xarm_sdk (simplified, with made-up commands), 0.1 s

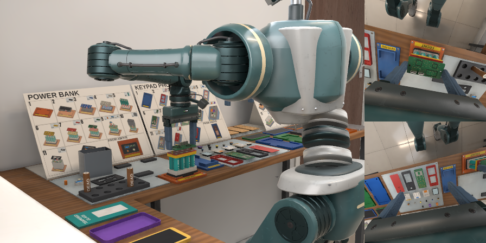R 347 -140 216, 0 0 -100, 0 100 0, 110. L 355 123 104, 0 0 -100, 0 100 0, 86. Base. Camera -625 949 402, 75 -64 -17, -65 -76 -2
right.set_servo_cartesian([346.9, -140.3, 216.2, -180.0, 0.0, -180.0])
right.set_gripper_position(850)
left.set_servo_cartesian([355.0, 123.0, 104.3, 179.8, 0.0, 179.9])
left.set_gripper_position(667)
base.move(0.0, 0.0, 0.0)

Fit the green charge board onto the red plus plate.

right.set_servo_cartesian([346.9, -140.0, 216.7, -180.0, 0.0, -180.0])
left.set_servo_cartesian([355.1, 122.8, 97.9, 179.9, 0.0, 179.9])
left.set_gripper_position(621)
base.move(0.1, 0.0, 0.0)
